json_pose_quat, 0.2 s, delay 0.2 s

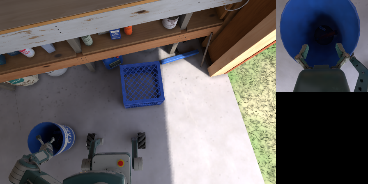R 278 456 394, 36 34 -87, 57 -82 -8, 70. Base. Camera 340 -174 1851, 19 -1 -98, -2 -100 1
{"arm": {"position": [0.278, 0.456, 0.394], "rotation": [0.112, -0.926, -0.278, -0.230], "gripper": 0.070}, "base": [0.000, 0.000, 0.000]}

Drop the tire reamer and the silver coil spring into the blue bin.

{"arm": {"position": [0.258, 0.420, 0.474], "rotation": [0.121, -0.924, -0.275, -0.236]}}
